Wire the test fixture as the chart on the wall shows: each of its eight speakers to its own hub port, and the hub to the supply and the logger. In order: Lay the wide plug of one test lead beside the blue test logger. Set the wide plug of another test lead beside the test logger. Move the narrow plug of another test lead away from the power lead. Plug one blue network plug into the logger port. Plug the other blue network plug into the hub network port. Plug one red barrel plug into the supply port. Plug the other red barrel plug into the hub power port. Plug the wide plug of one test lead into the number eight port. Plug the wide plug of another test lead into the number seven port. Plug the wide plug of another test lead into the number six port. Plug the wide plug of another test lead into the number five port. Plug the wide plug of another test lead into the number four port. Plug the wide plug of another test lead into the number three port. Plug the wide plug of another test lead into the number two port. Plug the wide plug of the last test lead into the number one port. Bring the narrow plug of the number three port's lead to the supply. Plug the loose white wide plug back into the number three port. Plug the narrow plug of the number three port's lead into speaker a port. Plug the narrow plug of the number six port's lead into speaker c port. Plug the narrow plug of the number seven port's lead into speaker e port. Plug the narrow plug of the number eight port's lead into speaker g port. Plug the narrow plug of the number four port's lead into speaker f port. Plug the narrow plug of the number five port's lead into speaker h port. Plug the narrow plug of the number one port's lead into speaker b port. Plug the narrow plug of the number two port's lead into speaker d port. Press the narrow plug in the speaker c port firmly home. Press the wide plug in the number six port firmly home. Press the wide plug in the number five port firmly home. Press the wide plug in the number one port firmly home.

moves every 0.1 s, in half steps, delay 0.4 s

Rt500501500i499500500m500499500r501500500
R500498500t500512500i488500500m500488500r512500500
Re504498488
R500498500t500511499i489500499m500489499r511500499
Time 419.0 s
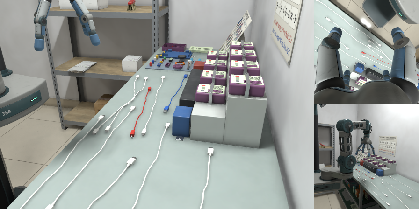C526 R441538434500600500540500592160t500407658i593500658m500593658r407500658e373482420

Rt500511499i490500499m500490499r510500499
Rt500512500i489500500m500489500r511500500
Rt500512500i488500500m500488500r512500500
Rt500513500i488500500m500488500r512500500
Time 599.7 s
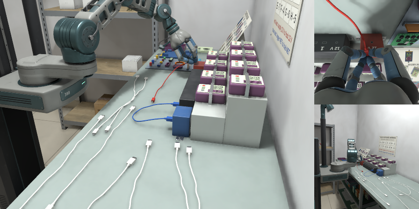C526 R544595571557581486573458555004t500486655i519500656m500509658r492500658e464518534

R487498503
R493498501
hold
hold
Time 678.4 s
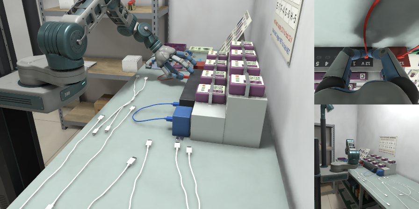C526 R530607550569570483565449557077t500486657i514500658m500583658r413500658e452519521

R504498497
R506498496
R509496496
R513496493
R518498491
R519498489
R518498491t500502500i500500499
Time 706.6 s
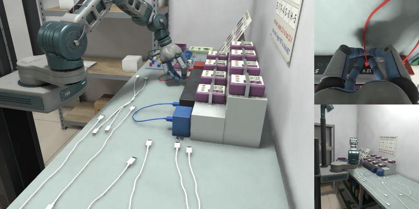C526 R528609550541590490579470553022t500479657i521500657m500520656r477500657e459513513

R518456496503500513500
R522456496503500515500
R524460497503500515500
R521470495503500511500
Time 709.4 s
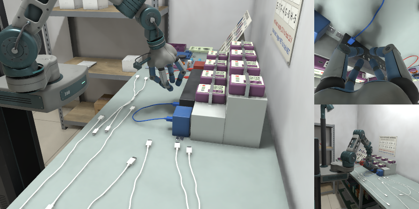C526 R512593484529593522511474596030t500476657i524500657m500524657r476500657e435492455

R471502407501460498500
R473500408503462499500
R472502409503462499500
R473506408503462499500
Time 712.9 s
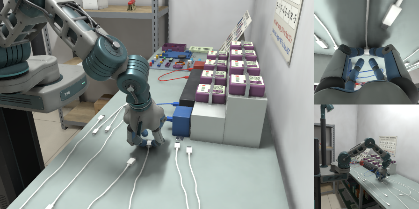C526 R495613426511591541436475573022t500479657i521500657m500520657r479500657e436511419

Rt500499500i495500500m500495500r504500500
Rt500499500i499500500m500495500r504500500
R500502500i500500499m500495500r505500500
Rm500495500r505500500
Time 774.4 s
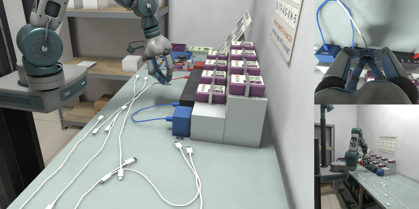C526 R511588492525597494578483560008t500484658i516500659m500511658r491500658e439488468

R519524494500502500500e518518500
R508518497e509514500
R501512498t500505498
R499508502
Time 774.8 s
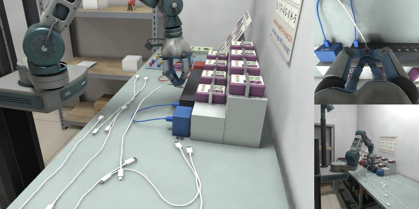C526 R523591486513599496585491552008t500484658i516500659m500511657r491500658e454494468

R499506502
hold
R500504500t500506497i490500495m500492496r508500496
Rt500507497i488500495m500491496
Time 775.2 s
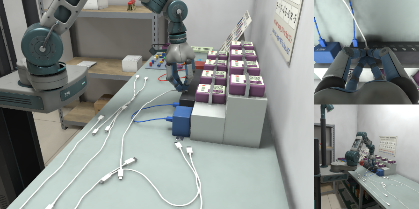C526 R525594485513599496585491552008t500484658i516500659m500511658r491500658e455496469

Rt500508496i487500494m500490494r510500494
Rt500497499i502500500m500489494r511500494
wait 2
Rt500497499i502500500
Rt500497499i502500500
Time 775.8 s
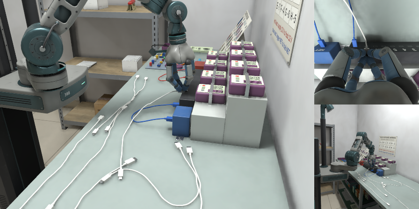C526 R525595485514599496585490552008t500484658i516500658m500511658r491500658e455496469

Rt500496500
Rt500495501i502500500
Rt500494501i502500500
Rt500494501i502500500
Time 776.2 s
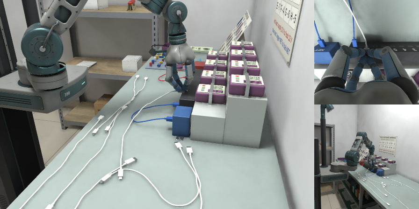C526 R525595485514599496585490552012t500480656i517500658m500511657r491500657e455496469

Rt500494501i502500500
Ri502500500
Ri502500500
Ri503500500
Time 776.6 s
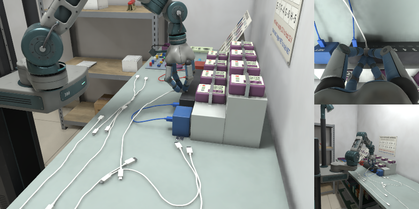C526 R525595485514599496585490552018t500473657i518500657m500511657r491500657e455496469

Ri504500501
R498502499498500495500
R497502501497500487500i503500500
R495502502495500479500t500501500
R493504501494500472500i502500500
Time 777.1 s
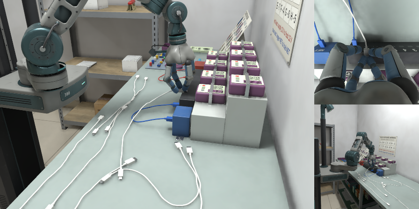C526 R525595485513599496585490552023t500469658i521500657m500511657r491500657e455496469

R492504503492500467500i503500500
R492504503491500464500
R493506501491500464500i503500500
R493506501492500467500
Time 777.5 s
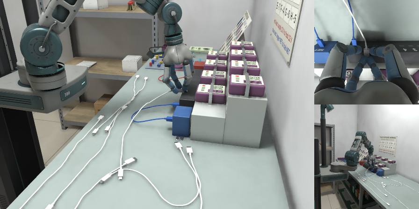C526 R524595485525597494584482552022t500469658i525500657m500511657r491500657e449494469

R496504500492500476500i501500500
R497502501495500484500
hold
hold
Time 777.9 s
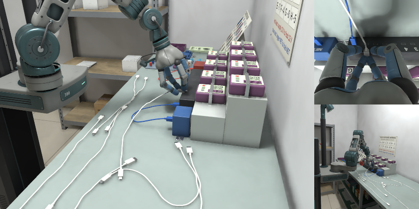C526 R523596485548587488577465554022t500470658i528500658m500511657r491500657e442493472

R500502500
hold
hold
hold
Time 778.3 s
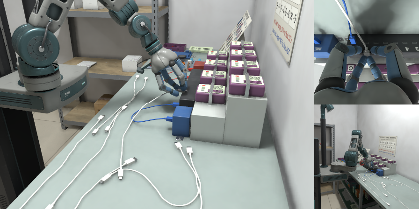C526 R523596486557581486573459555022t500470658i528500658m500511657r491500657e441493473

Rt500506500i495500500m500495500r503500500
Rm500496500
Rt500506500i495500500r503500500
Rt500506500i495500500r503500499
Rt500506499i495500500
Rt500505498i494500498m500491496r508500496
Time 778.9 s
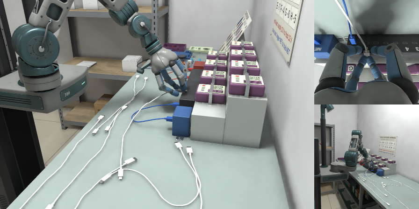C526 R523596486557581486573459555021t500471658i528500658m500511658r491500658e441493473

Rt500512493i482500490m500479487r521500487
R498500499t500519489i471500482m500468478r532500478
R493498501t500521488i469500480m500465474r535500474
R487494503t500517491i473500484m500469478r531500478
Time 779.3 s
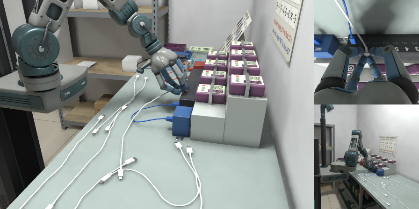C526 R523596486557581486573459555015t500478659i523500658m500512659r490500659e441493473

R482492504t500513494i479500488m500475484r526500483
R479492505
R479496505
R484496505i478500488
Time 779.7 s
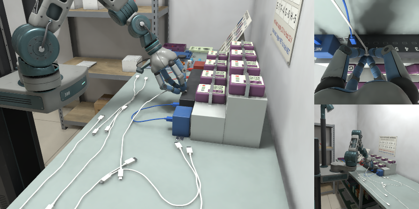C526 R522596486557581486573459555010t500480656i520500657m500509658r492500658e440492473

R489498503
hold
R498500499
hold
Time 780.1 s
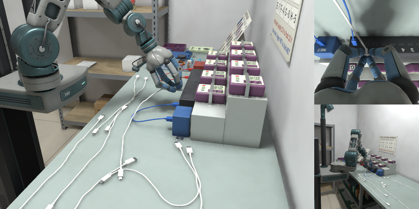C526 R518595487557581486573459555010t500480657i521500657m500509658r492500658e438491473

hold
Rt500512495m500496497r504500497
Rm500505501r495500501
Rm500505500r495500500
Rt500513494m500513505r487500505
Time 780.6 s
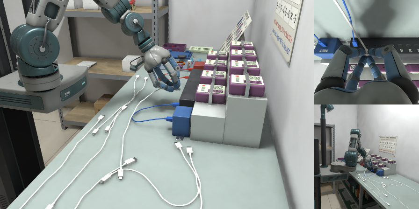C526 R517594487557581486573459555010t500480657i521500657m500509658r492500658e437491473

Rm500513505r487500505
Rm500513504r487500504
Ri479500488m500514503r486500503
Rm500514503r486500503
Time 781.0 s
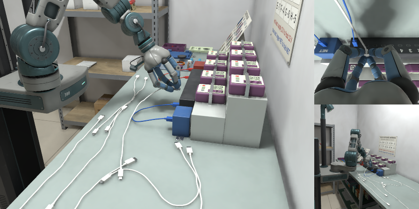C526 R517594487557581486573459555016t500480657i520500657m500514659r487500659e437491473

Rm500514503r486500503
Rm500514502r486500502
Rm500514501r486500501
hold
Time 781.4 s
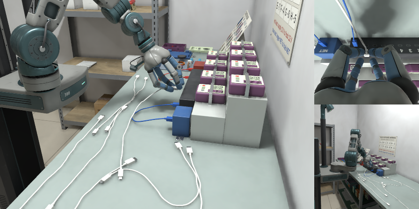C526 R517594487557581486573459555033t500480657i520500657m500531665r470500664e437491473

R499500502
R492500503
R482504504
R470512507498502495500
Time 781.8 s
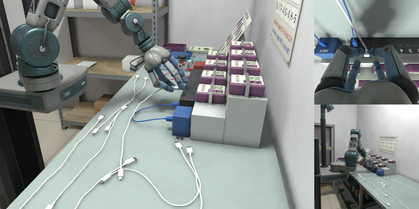C526 R517594487557581486573459555050t500480657i520500657m500548667r454500667e437491473

R461524509497504492500
R463538510497506489500e492524538
R472546506496506487500e499530547
R480538503497504487500
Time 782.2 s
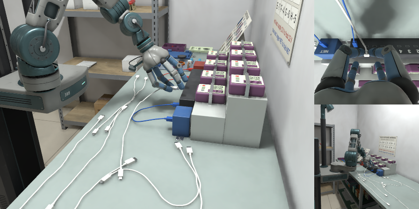C526 R514595488557581486573458555053t500480657i520500657m500551667r450500667e435490474

R489526503497502492500
R493512501498502495500
R496504500
hold
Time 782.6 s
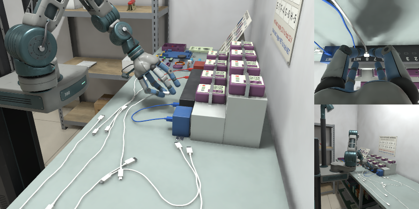C526 R508602489562576482571454553053t500480657i520500657m500552667r450500667e435494481

hold
Rm500505499r495500499
hold
Rm500505498r495500498
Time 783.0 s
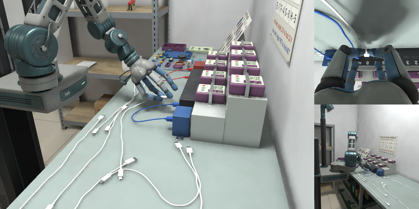C526 R506605490566573480570451553053t500480657i520500657m500552667r450500667e435497485

Rm500505498r494500498
Rm500505498r492500499
Rm500505498r490500499
Rm500505498r489500498
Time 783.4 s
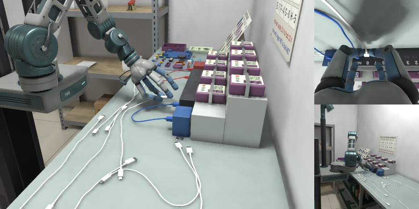C526 R506605489566573480570452553057t500480657i520500657m500556666r446500666e435497485

hold
hold
Rm500505498r495500498
Rm500509498r490500497
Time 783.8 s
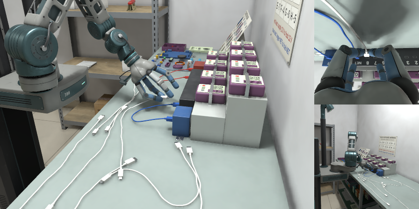C526 R506605489566573480570452553062t500480657i520500657m500561664r437500665e435497485

Rm500509498r489500497
Rm500510498r488500497
Rm500510497r489500497
Rm500509497
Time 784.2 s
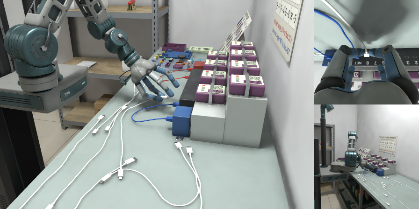C526 R506605489566573480570452553069t500480657i520500657m500567662r427500662e435497485

Rm500507497
hold
hold
R507502499
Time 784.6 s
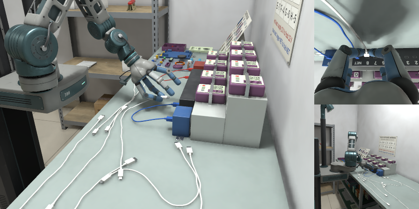C526 R506605489566573480570452553079t500480657i520500657m500578659r415500659e435497485

R515504497499498502500
R526506493497496501500
R533506492496496498500
R535506493496496498500
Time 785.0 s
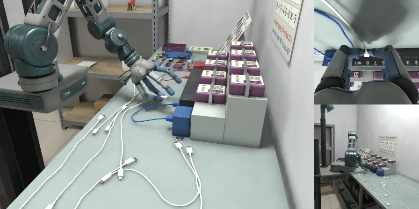C526 R507605489566573480570452553084t500480657i520500657m500583657r413500658e436497485

R530504493
R521502495
R510500498500498500500
R503500499
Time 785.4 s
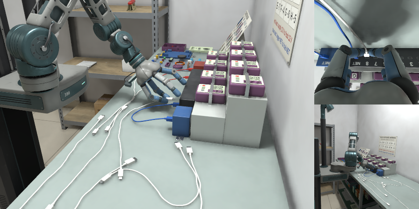C526 R513607488566572480568453556085t500480657i520500657m500583657r413500658e440499485

hold
hold
hold
R503498499
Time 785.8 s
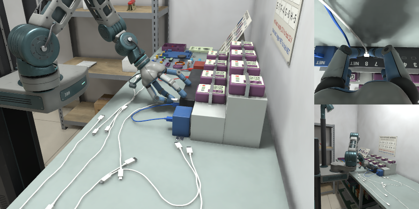C526 R516607487566572481568453557085t500480657i520500657m500583657r413500658e442500484

R507498499
R509498500
R507498499
R508498497
R506500496
hold
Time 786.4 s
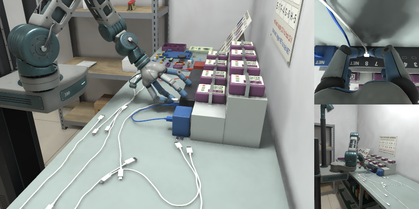C526 R517607487566572481568453557085t500480657i520500657m500583657r413500658e443500484

R503500499
hold
hold
R504498500m500500501
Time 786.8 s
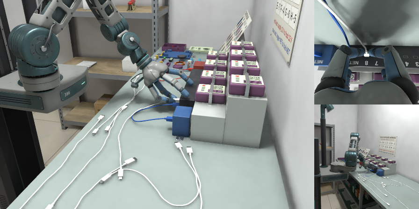C526 R518607487566572481568453557085t500480657i520500657m500583657r413500658e443500484

R505498498
R508498497
R511496497
R513496497
R513498496
R511498497
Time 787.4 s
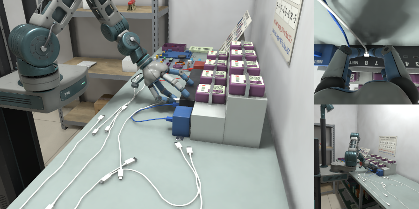C526 R518606487566572481568453557085t500480657i520500657m500583657r413500658e443500484

hold
hold
hold
hold
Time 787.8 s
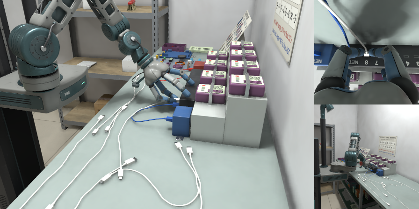C526 R519606487566573481568454557085t500480657i520500656m500583658r413500658e444500483

R507498499
R505498498
R504500500
R503500499
hold
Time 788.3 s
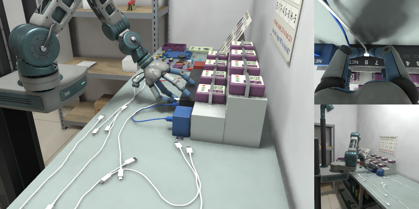C526 R519606487566573481568454557085t500480657i520500656m500583658r413500658e444499483

hold
Rt500489500i507500499
Rt500487499
Rt500488498i507500499
Rt500495500i508500501
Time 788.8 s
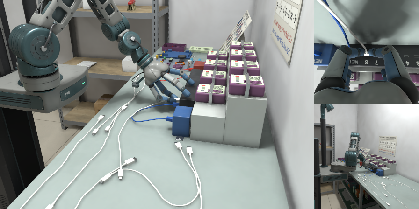C526 R519606487566573481568453557085t500480657i520500656m500583658r413500658e444499483

Rt500502502i504500502
Rt500504502i501500502
Rt500504501i499500501
hold
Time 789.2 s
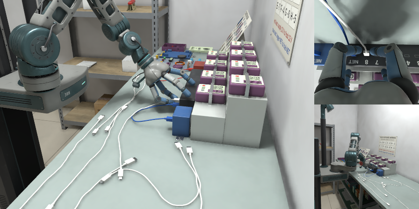C526 R520606486566572481568453557097t500467655i527500655m500583658r413500658e444500483

Ri499500500
hold
hold
R497500501
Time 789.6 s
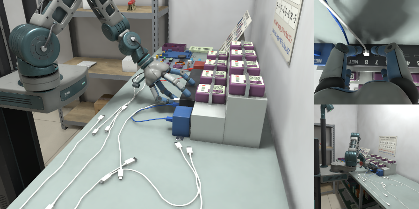C526 R520606486566572481568453557093t500471658i529500657m500583658r413500658e444500483

R495500502
R490500502
R485500503501500498500
R482500504502498496500
R485500503504498497500
R488502501
R493502501501500498500
